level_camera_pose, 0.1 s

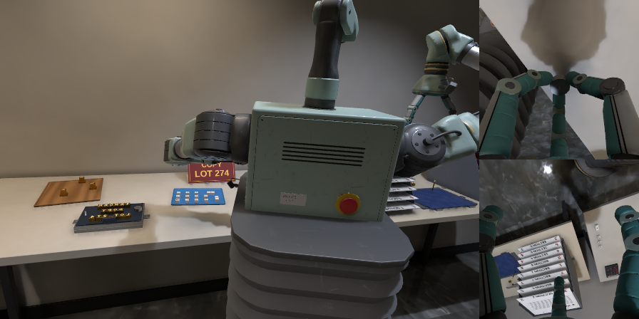R 576 107 847, 0 100 0, -82 0 57, 142, tips 0 -82 147, 71 41 147, -71 41 147. L 78 482 889, 0 100 0, -32 0 95, 21, tips 0 18 146, 16 -9 146, -16 -9 146. Base. Camera 519, 2 29 96, 100 -6 0
R644527462500600500418500557142t500500500i500500500m500500500 L519620472500600500468500595021t500500500i500500500m500500500 B500500500

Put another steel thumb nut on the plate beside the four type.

L519614472500600500468500595006t500491496i489507494m511507494
